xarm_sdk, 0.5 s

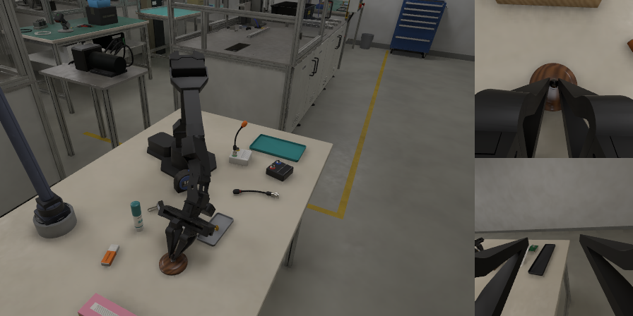R 281 -555 271, 88 47 -9, 46 -88 -10, 66. L 351 120 30, 8 -58 -81, -99 -14 0, 11. Camera 771 -227 667, -48 69 -54, 80 60 5
right.set_servo_cartesian([281.2, -555.3, 270.7, -132.5, -81.9, -19.5])
right.set_gripper_position(850)
left.set_servo_cartesian([350.9, 119.8, 30.2, 179.9, -36.2, -81.6])
left.set_gripper_position(137)

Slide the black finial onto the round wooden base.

right.set_servo_cartesian([281.0, -555.4, 270.9, -132.7, -82.0, -19.4])
left.set_servo_cartesian([352.0, 118.7, 29.0, 180.0, -36.4, -81.6])
left.set_gripper_position(330)
